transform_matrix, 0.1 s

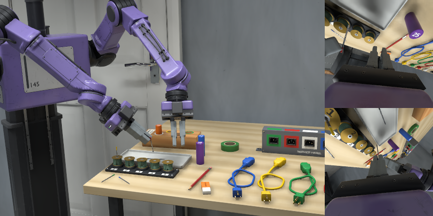R 584 104 883, 47 57 -67, -36 82 44, 2. L 658 172 873, 37 -27 -89, 60 80 0, 13. Camera 1689 -613 1298, -79 56 -24, 59 81 -4
right matrix: -0.805 -0.357 0.473 0.584 -0.029 0.821 0.570 0.104 -0.592 0.445 -0.672 0.883; gripper: 0.002
left matrix: -0.712 0.599 0.366 0.658 0.535 0.801 -0.269 0.172 -0.454 0.004 -0.891 0.873; gripper: 0.013

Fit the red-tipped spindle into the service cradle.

right matrix: -0.573 -0.653 0.496 0.601 -0.351 0.742 0.571 0.100 -0.741 0.153 -0.654 0.882; gripper: 0.005
